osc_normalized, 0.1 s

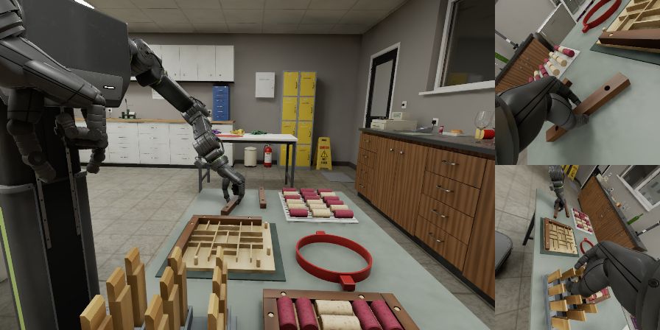R 452 -300 243, 0 0 -100, 34 94 0, 15, tips 12 20 104, 13 60 105, 5 36 62, -9 34 55, -18 32 50. L 409 237 17, 0 0 -100, -100 -9 0, 9, tips 13 -23 105, 13 -53 106, 5 -36 63, -8 -34 55, -18 -33 50. Base. Camera 709 -477 301, -33 92 -21, 94 34 2

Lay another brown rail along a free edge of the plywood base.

[0.000, 0.000, 0.000, 0.000, 0.000, 0.000, 0.62, 0.000, 0.000, 0.000, 0.000, 0.000, 0.000, 0.000, 0.000, 0.000, 0.000, 0.000, 0.000, 0.000, 0.000, 0.000, 0.000, -0.001, 0.005, 0.000, 0.000, 0.000, 1.00, 0.002, -0.024, -0.009, 0.006, 0.020, -0.007, 0.000, 0.000, -0.006, 0.000, 0.000, -0.006, 0.000, 0.000, 0.000, 0.000, 0.000, 0.000]
